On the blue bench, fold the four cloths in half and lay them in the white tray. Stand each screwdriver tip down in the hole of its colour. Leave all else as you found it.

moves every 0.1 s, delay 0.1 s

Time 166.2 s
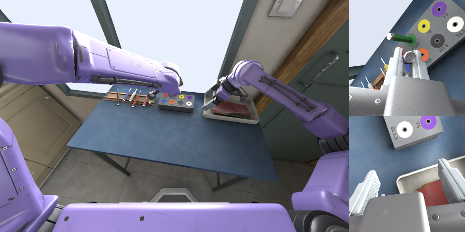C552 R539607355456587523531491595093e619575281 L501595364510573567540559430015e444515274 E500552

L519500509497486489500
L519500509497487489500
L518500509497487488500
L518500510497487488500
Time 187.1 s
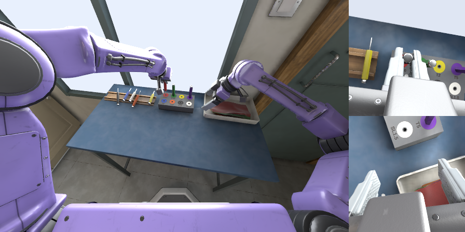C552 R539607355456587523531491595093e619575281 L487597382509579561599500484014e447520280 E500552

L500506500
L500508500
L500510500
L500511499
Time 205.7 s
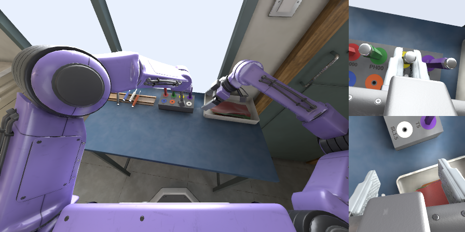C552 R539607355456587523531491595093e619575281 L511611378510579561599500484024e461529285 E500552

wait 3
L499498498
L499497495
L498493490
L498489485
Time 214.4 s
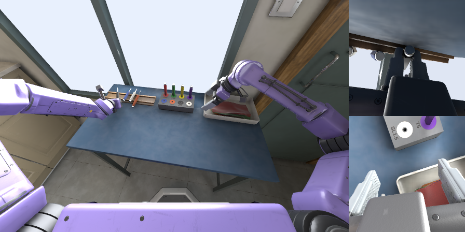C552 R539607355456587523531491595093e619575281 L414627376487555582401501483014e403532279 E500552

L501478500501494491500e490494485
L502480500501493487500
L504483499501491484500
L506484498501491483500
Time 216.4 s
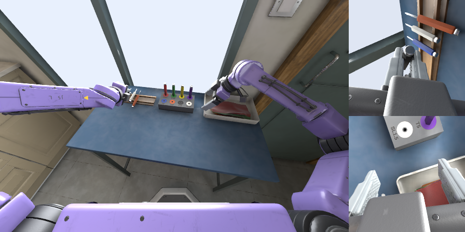C552 R539607355456587523531491595093e619575281 L438604368497557582466577445014e395528267 E500552

L521492494500490483500
L522492494499490483500
L523493494498490483500
L524492494499490482500
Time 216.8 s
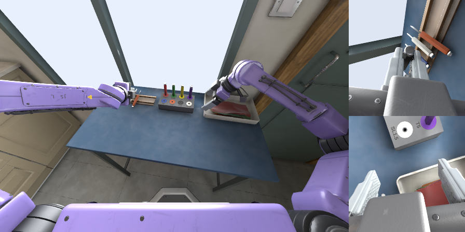C552 R539607355456587523531491595093e619575281 L446601366499557582491582443014e396528268 E500552

L525492495499489482500
L525492495499489482500
L526493495499490483500
L526493495499490483500
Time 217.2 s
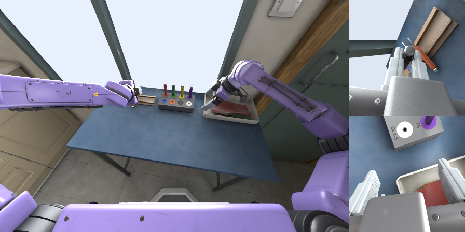C552 R539607355456587523531491595093e619575281 L455598364501558581517580442014e399527270 E500552

L527493496499490483500e510499508
L527493496499490482500e510499509
L527494496498490482500e511499509
L528494496499490482500e513497509
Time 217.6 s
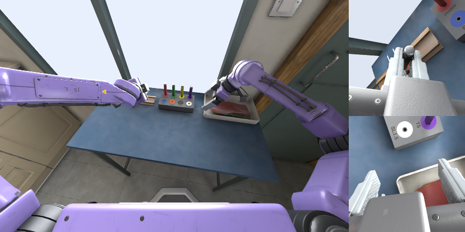C552 R539607355456587523531491595093e619575281 L464596363503559581540573445014e402526272 E500552

L528495497499490483500e515497509
L529495497499490483500e516498509
L529495498499490482500e517497509
L529496497499490482500e521494507
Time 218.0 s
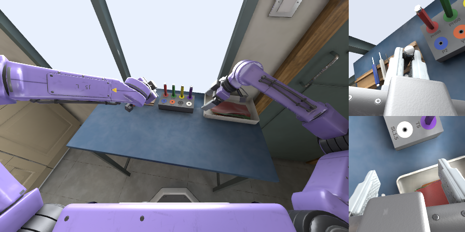C552 R539607355456587523531491595093e619575281 L474594362505559581562562451014e408525276 E500552

L528497498499490482500
L529498498499490482500
L530499499498490483500
L531499500498490483500
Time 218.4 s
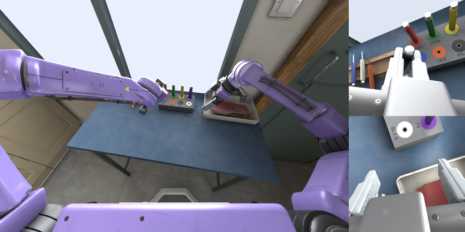C552 R539607355456587523531491595093e619575281 L484593361508558581579545459014e415524279 E500552

L534500504498490483500
L538501507498490482500
L540502510497490482500
L538502510497490482500e528510516
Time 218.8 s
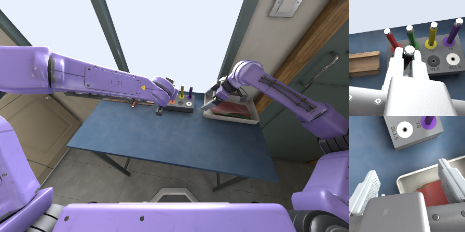C552 R539607355456587523531491595093e619575281 L496593362510558581592526470014e424524283 E500552

L530503509497490483500e522510513
L522503507498491484500e515509510
L511505504499493489500e509507507
L505507502
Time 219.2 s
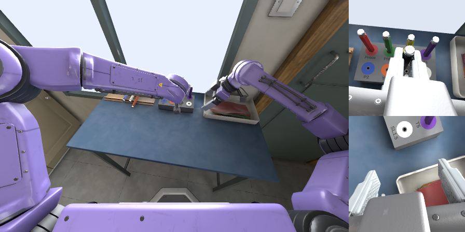C552 R539607355456587523531491595093e619575281 L508594366512559580598505481014e432527287 E500552

L501508500
L500507500
L499505499
hold
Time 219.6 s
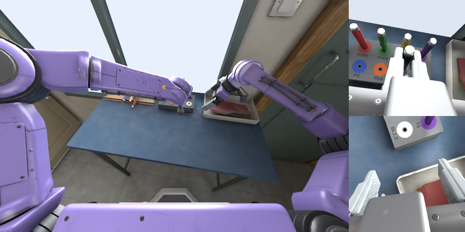C552 R539607355456587523531491595093e619575281 L509596366512559580599500485014e434528289 E500552

hold
hold
L500500500
L501501500
L501503500
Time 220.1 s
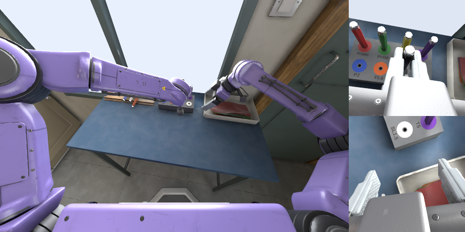C552 R539607355456587523531491595093e619575281 L509597366512559580599500485014e434528289 E500552

L500504500
L500505500
L500505500
L500506500
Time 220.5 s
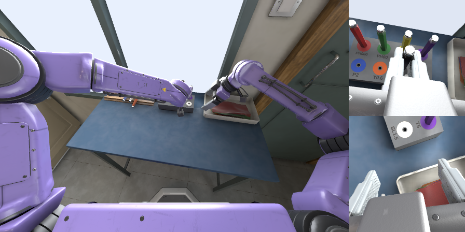C552 R539607355456587523531491595093e619575281 L509599366512559580599500484014e434529289 E500552

L500506500
L500507500
L500507500
L500509500
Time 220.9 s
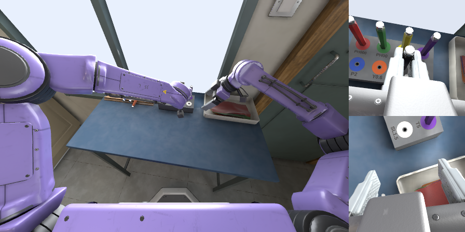C552 R539607355456587523531491595093e619575281 L509601366512559580599500485014e435530290 E500552

L500511499
L500512499
L500511500
L500510500
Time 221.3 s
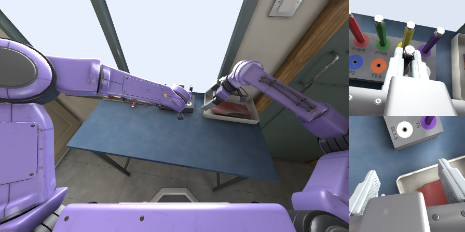C552 R539607355456587523531491595093e619575281 L509605366512559580599500485014e436531291 E500552

L500507500
L500504500
hold
hold
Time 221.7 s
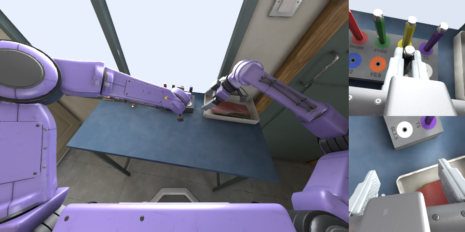C552 R539607355456587523531491595093e619575281 L509607366512559580599500485014e437532292 E500552

hold
L500500500500500500512
hold
hold
hold
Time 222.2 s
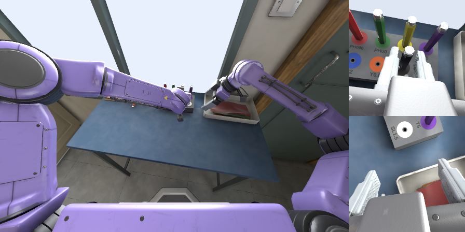C552 R539607355456587523531491595093e619575281 L509607366512559580599500485026e437532292 E500552

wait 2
L499499498
L499497495
L498493490
L497489485
L496483478e489487489
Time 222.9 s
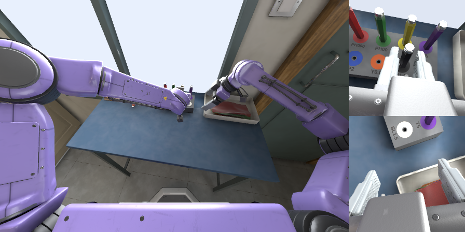C552 R539607355456587523531491595093e619575281 L509606364512559580599500485026e436531291 E500552

L495479473
L495480474500502503500
L494485479501504506500
L491492486501508510500
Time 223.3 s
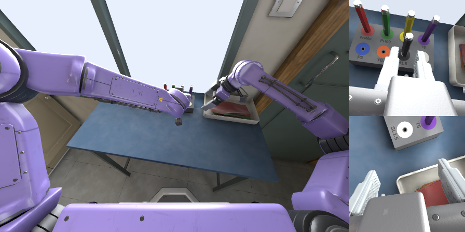C552 R539607355456587523531491595093e619575281 L507599355513559580599502483026e432526287 E500552

L488498492502510514500
L482501497502511516500
L478502500502512517500
L475502502502512516500
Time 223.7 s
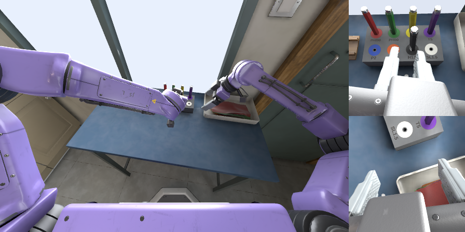C552 R539607355456587523531491595093e619575281 L502598352512559580594518472026e429523283 E500552

L473502504502512516500e477502495
L471503505503512516500
L470503506503512517500
L470503506503512517500
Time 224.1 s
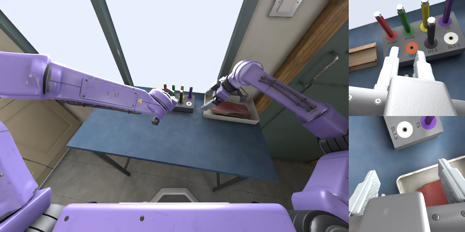C552 R539607355456587523531491595093e619575281 L493599354513559580583537459026e421523281 E500552

L472502507502512517500
L474502507502512516500
L476502507502512516500
L478504506503512516500
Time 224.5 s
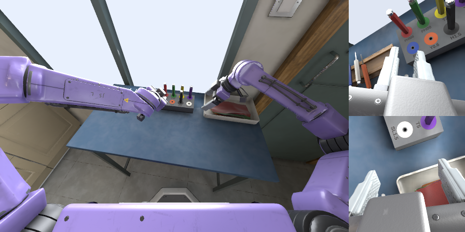C552 R539607355456587523531491595093e619575281 L483600356513560579566554449026e414523278 E500552

L480503506503512516500
L480503506503512516500
L481503506502512516500e490502494
L481504506502512516500
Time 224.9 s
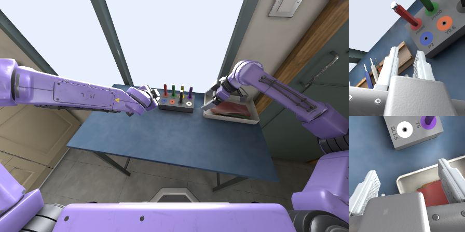C552 R539607355456587523531491595093e619575281 L476601358513559579546567442026e410523275 E500552

L481504506503512516500
L481503506503512516500
L481504506503512516500
L482503507502512517500
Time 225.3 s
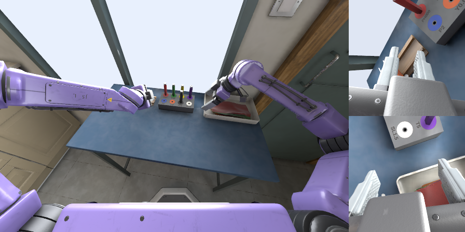C552 R539607355456587523531491595093e619575281 L469602360513560579522576439026e407524273 E500552

L482504507502512516500
L482504506503512516500
L482505506503512516500
L482504506503512516500
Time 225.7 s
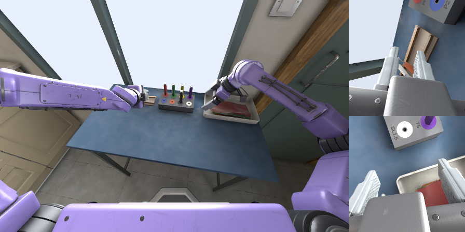C552 R539607355456587523531491595093e619575281 L462604363513560579497580440026e406523271 E500552

L483504507502512517500
L483504507502512516500
L483505507503512516500
L482505506503512516500
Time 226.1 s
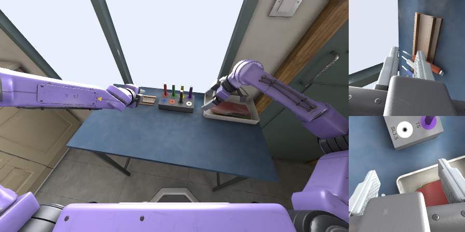C552 R539607355456587523531491595093e619575281 L456605365513561579473578444026e406522270 E500552

L482505506503512516500
L483505507502512516500
L483505507502512516500
L483505507502512517500
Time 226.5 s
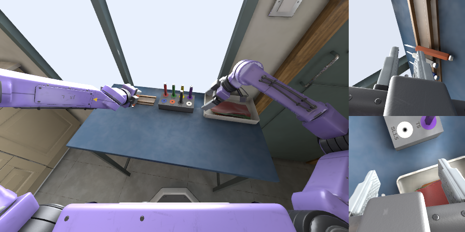C552 R539607355456587523531491595093e619575281 L450607367513561579450572452026e406522270 E500552

L483505507503512516500
L483505507503512516500
L482506507503512516500
L483506507503513516500e493505502
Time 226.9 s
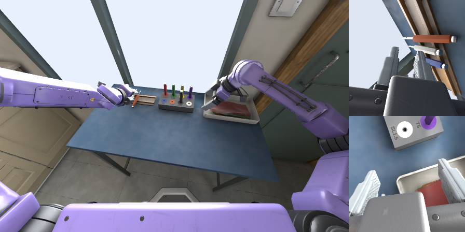C552 R539607355456587523531491595093e619575281 L444609370512561579430561464026e407521270 E500552

L483506508502513516500e490508503
L483506509502512516500e489509503
L483507509502512516500e490509504
L484507510503512516500e491510505
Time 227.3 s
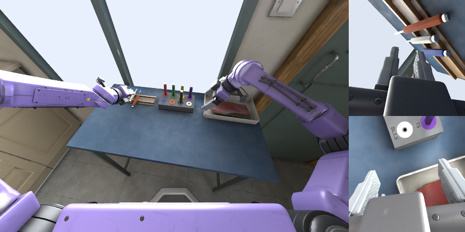C552 R539607355456587523531491595093e619575281 L438612373512561578414546477026e404524271 E500552

L484507511503513516497e492510505
L485508512503513516500e493510506
L485507512502512516500e494510506
L485508512502512516500
